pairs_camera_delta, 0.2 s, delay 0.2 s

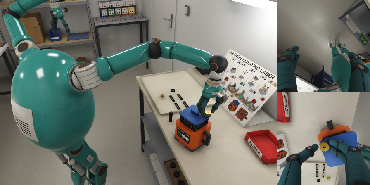R 314 86 918, 4 84 55, -94 22 -27, 27, tips 0 -23 145, 12 22 146, -12 22 146. L -497 -395 1314, 3 83 55, 82 29 -49, 126, tips 0 75 145, 12 -74 147, -12 -74 147. Base. Camera 772, -3 -83 -55

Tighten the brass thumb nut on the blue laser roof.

R: position x=-1 y=+0 z=+0 rotation rx=-1.8 ry=-41.8 rz=-27.3 grip=-1 thumb thumb_x=+0 thumb_y=+0 thumb_z=+0 index index_x=+0 index_y=+0 index_z=+0 middle middle_x=+0 middle_y=+0 middle_z=+0 | L: position x=+0 y=+0 z=+0 | base forward=+0 left=+0 turn_left=+0.0
